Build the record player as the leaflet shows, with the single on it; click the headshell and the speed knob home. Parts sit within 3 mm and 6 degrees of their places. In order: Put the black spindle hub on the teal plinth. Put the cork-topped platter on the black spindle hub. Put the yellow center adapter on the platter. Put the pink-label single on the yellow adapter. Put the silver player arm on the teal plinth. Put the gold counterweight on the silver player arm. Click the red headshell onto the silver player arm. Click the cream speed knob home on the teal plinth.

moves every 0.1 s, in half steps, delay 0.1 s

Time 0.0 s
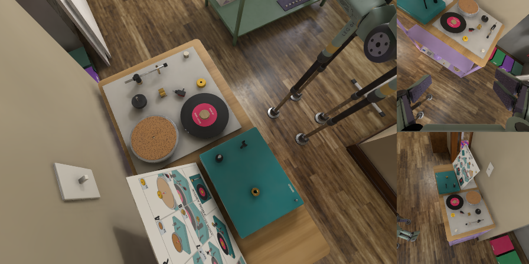C573 R549608402456582462417480552120e620635445

hold
R483504487e502488501
R459510468500504500500e496478500
R435516446499510497500e492458499
R420520434497516497500e494438500
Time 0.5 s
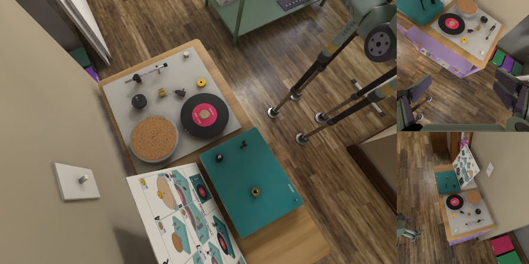C573 R541610396456582464418480554120e619630445

R411520429497522497500e485430494
R410524428494530498500
R408522427493532497500
R408520427493534497500
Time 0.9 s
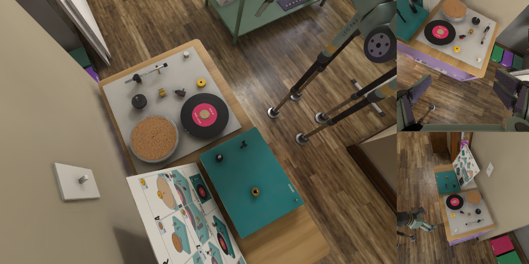C573 R523615382453583469429485569120e611618442

R408522427494534498500
R408522427494534500500
R411520429491534501500
R408520425491536501500
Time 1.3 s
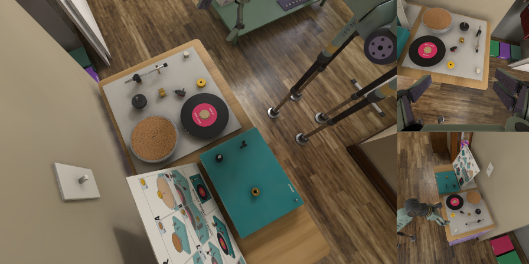C573 R506619369449583477445489583120e600613436

R411520429493534502500
R408522427493534502500
R410522428490532503500
R408522425490532503500
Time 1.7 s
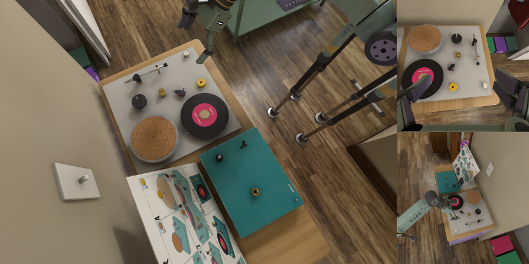C573 R485624352445582486468495595120e580608419

R411520429492530504500
R413520429494524504500
R421518436497516503500
R436514448497510503500
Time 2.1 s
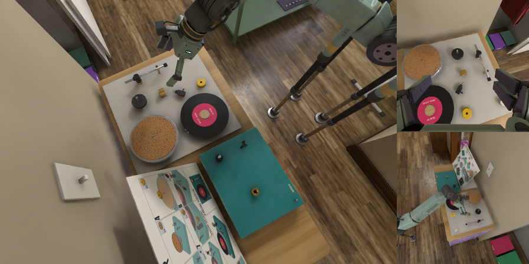C573 R468628338442581492485499599120e567606401

R458508465
R480504484
hold
hold
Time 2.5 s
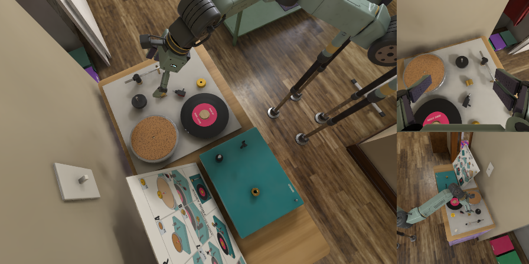C573 R462630334441580492487500599120e564607395

R498502499500500500490
R482520496
R464540493500500500477
R450556492
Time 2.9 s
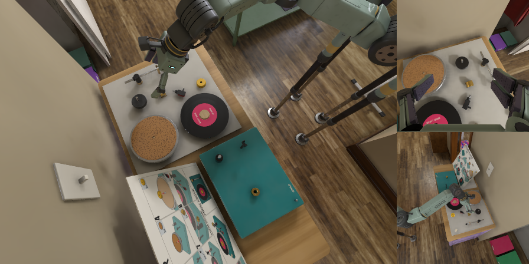C573 R460632334441581492487500599110e564607394

R446562490500500500477
R446564490
R446564490499500502486
R450560492
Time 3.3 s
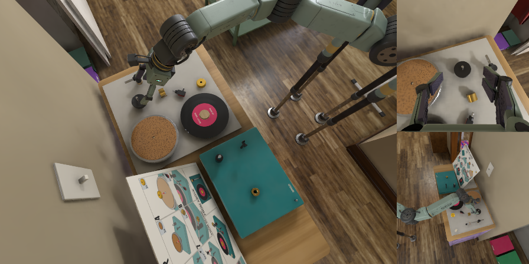C573 R448646332442581492487500599080e558615384

R458558493
R474552495
R490550498
R497540501
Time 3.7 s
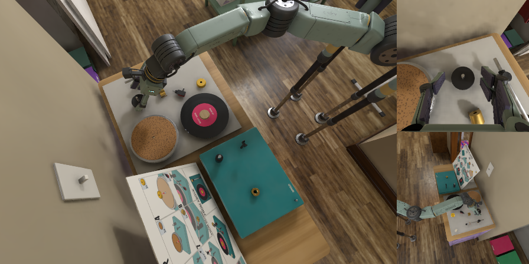C573 R442658330441581492487500599075e556621378

R499530502
R500516500
hold
hold
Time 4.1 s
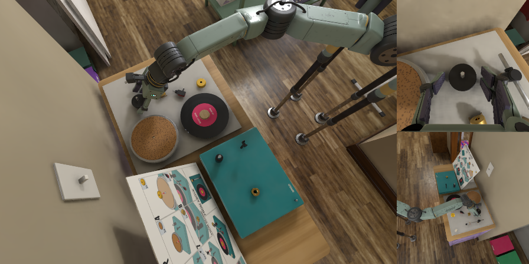C573 R442662331441580492487500599075e556623379

R500500500500498500460
R500500500500498500460
R500500500500500500460
R501500498500500500460
R501500498500500500460
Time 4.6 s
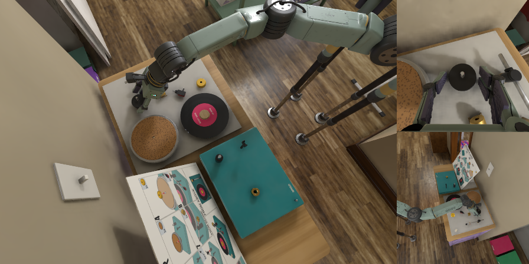C573 R442662331441580492486500599060e556623379

R500500500500500500460
R500500500500500500490
R500500500500500500490
R500500500500500500490
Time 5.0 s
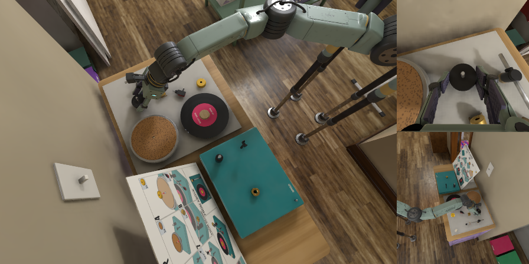C573 R442662331441580492486500599054e556623379

hold
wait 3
R500482500
R503462497
R519452477
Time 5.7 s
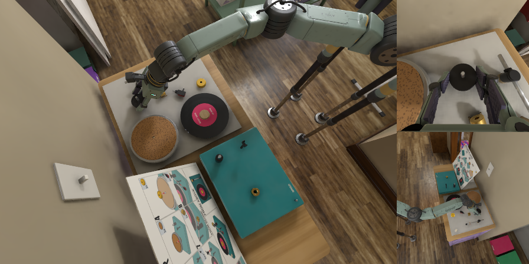C573 R442660331441580492486500599053e556622379

R539458453500498500500
R557458432503492499500
R566456426501486496500
R572458420501478496500e504486506
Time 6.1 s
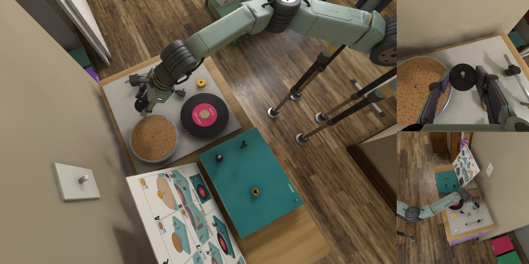C573 R450650320441580490483499599053e557617380

R578462418501472496500
R579470421500468496500
R581472419499468497500
R583478422499468497500
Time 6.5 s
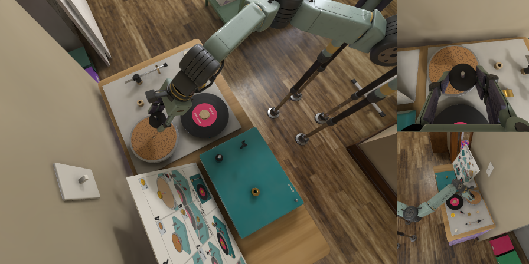C573 R469642301446582478461500592053e558614382

R585482421500468500500
R588486420498466499500
R586486423497468501500
R589488422497470501500
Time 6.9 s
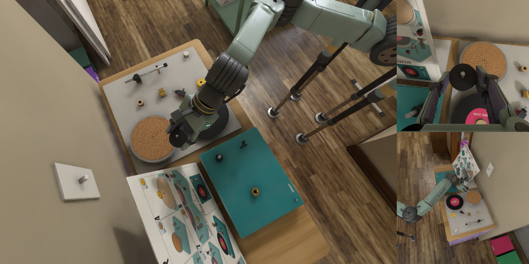C573 R486639285452581466442500581053e558613382

R589490422499472502500
R590490420497478501500
R588494424498486499500
R587502426500492500500
